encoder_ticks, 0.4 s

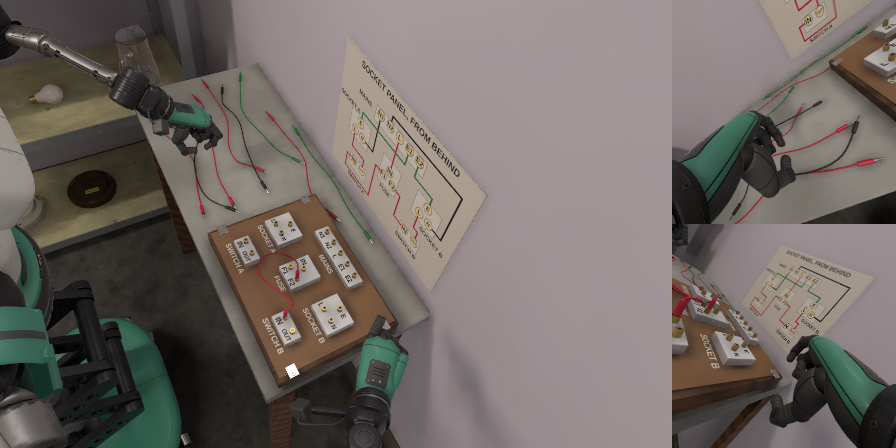R joints 92 79 -87 83 162 -41 -83, 618 -362 70, 41 40 -82, 58 58 57, 37, tips 15 11 113, 15 82 113, 7 44 74, -10 40 66, -21 39 59. L joints 133 71 -113 130 67 -68 69, 500 205 81, 0 -6 -100, -100 -5 0, 6, tips 18 -32 107, 18 -62 108, 6 -44 75, -10 -40 66, -21 -39 60. Torso joints 152. Base. Camera 332 -565 900, 35 46 -82, 87 -48 10
3093,2947,1062,2987,3890,1581,1100,37,15,11,113,15,82,113,7,44,74,-10,40,66,-21,39,59,3558,2853,760,3530,2811,1280,2830,6,18,-32,107,18,-62,108,6,-44,75,-10,-40,66,-21,-39,60,152,0,0,2048

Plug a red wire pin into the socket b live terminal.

3090,2946,1062,2979,3897,1575,1094,37,15,11,113,15,82,112,7,44,74,-10,40,65,-22,39,60,3558,2845,762,3528,2814,1277,2835,6,18,-32,107,18,-62,108,6,-44,75,-10,-40,67,-22,-39,59,152,9,-43,2048
